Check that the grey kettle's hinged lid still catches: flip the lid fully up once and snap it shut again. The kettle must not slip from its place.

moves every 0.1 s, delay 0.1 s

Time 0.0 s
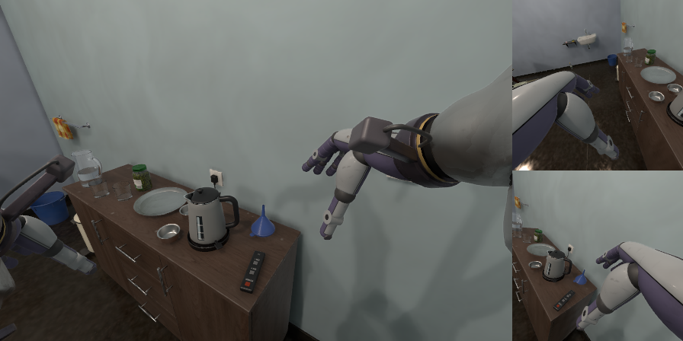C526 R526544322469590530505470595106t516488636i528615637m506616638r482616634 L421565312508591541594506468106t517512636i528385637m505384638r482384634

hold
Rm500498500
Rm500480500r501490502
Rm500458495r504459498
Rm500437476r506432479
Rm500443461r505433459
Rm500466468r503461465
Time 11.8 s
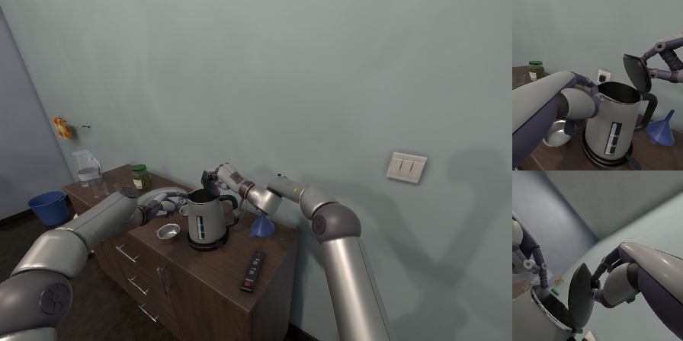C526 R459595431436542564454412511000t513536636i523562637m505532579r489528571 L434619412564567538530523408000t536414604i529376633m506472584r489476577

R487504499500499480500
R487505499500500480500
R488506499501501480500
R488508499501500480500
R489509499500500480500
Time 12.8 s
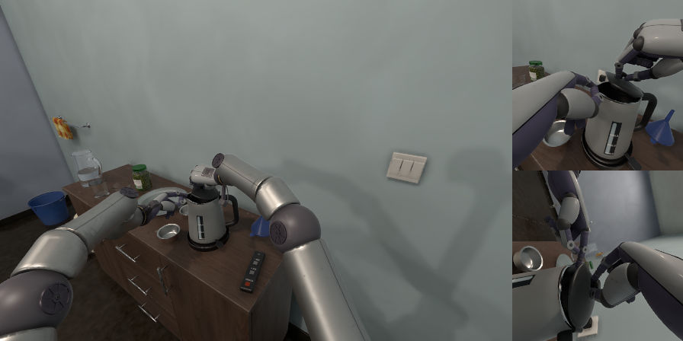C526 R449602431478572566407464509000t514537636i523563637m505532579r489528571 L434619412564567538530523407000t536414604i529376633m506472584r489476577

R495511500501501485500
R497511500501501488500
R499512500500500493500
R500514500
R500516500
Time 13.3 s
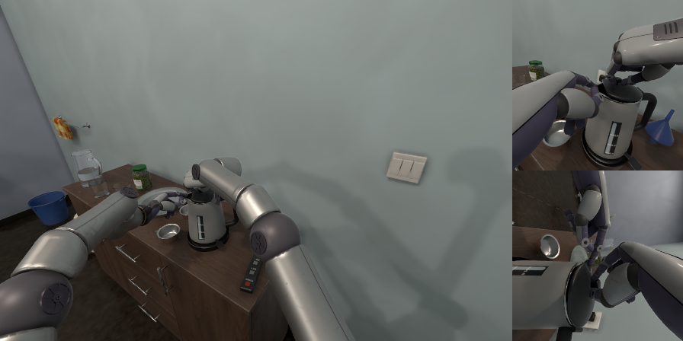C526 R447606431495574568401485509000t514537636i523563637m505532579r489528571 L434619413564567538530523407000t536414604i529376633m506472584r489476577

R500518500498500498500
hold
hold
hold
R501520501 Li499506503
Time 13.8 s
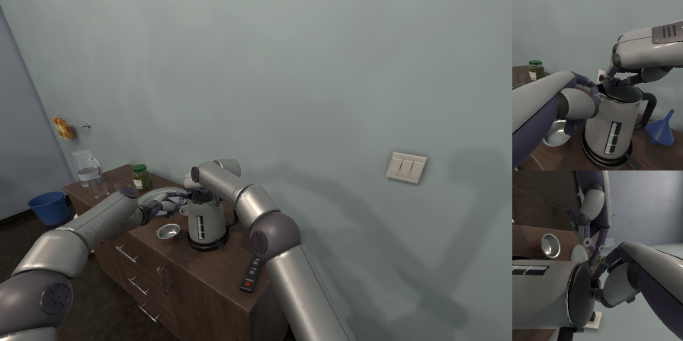C526 R447607431495573568401485509000t513537636i523563637m505532579r489528571 L434619413564567537530523407000t536414604i529375632m506472584r489476577

R501523501
R501524500
R501526501 Li500505502
R500527501
Li500504502
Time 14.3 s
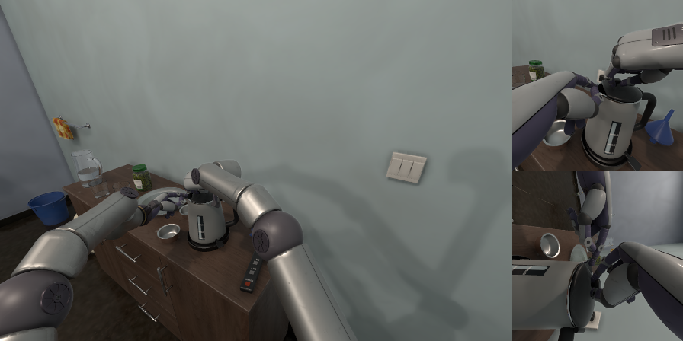C526 R447607431495572569402485509000t512537636i523563636m506532579r489528571 L434619413564567537530523407000t536414604i529375633m506472584r489476577

Li500505502
Li500504502
R501526501 Li500505502
R501522501t505505499i500498499m500500504r500500504
R501517501t505494500i501509501m500502512r500501510 Li500506502
R500513501t504486501i501516502m500503512r500503513 Li500505501
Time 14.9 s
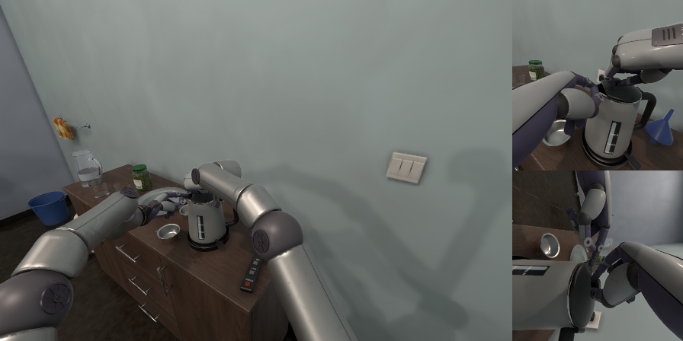C526 R447607431495572569402485509000t512538636i524563636m506532579r489528571 L434619413564567537530523407000t536414604i530375633m506472584r489476577

R500508500t505484501i502517502m500502508r500502510
R500504500t506483502i501514501m500501504r500502508 L500502500i499507502
R501500500t507486502i500504500m500502508 L500500500
R500497500t506490501 L500495499i499508503
R501492499t505494501i500498500r500500501 L500490498i499508503
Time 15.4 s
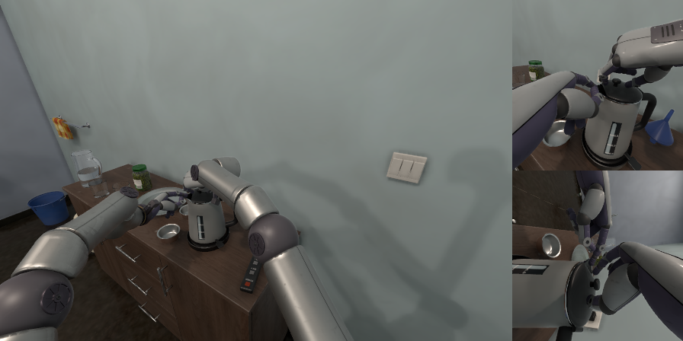C526 R447606431496574567401487509021t515521636i525582638m505535593r489531587 L434618413564567537530523407000t536414604i529377633m505472584r489476577

R502484497t501501500 L498486492
R505476494t498505500 L495484485i500497499
R508468489t497506500 L491486474i501493498
R512463486 L489490466i501493498
R513460483 L487494460i500496499
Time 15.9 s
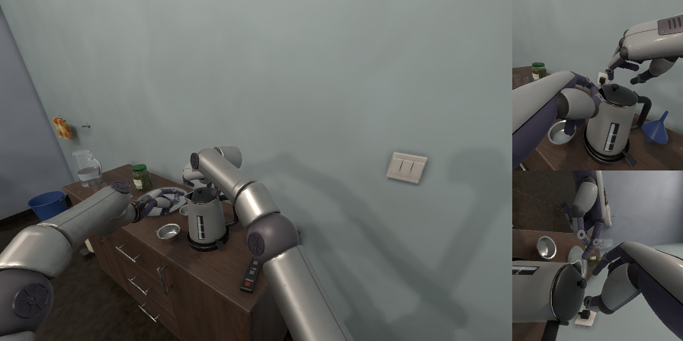C526 R449596428496574567401487509022t517520637i525580638m505537598r489531588 L432612406565567536530522407000t536414604i529380634m505472584r489476577

R514461483 L486497458i500498499
R512467485 L488499463
R509475489 L491500471
R505486494 L495501484
L498500495
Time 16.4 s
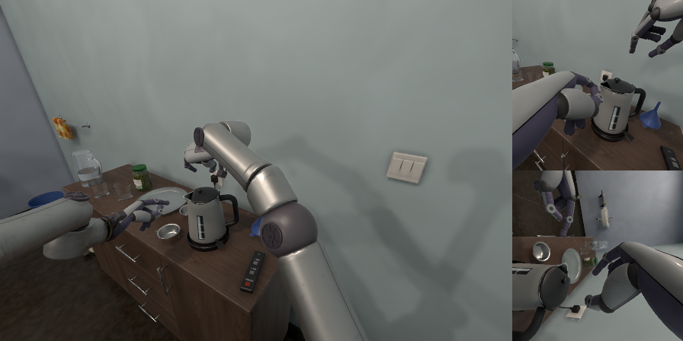C526 R455577420496574567401487509020t517522637i525580638m506537598r489531588 L426610386565567537530522407000t536414604i529376633m505472584r489476577

hold
hold
hold
hold
hold
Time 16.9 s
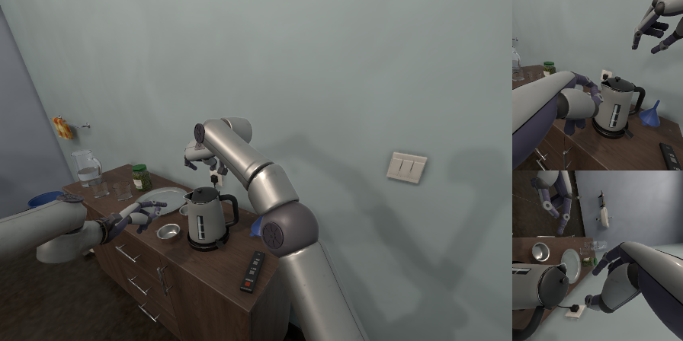C526 R456576419496575567401487509020t517522637i525580638m506537598r489531588 L426610385565567536530522407000t536414604i529376633m505472584r489476577

hold
hold
hold
hold
hold
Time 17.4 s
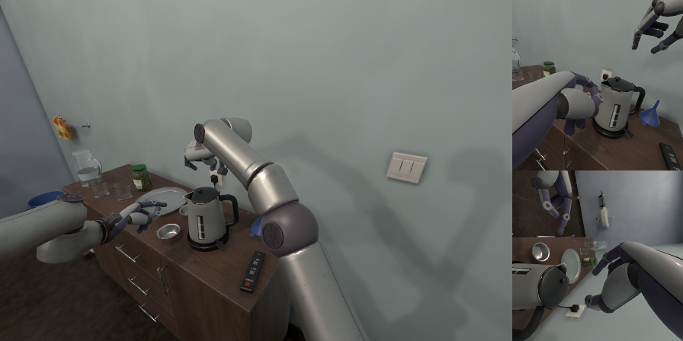C526 R456576419496575567401487509020t517522637i525580638m506537598r489531588 L426610385565567536530522407000t536414604i529376633m506472584r489476577

done
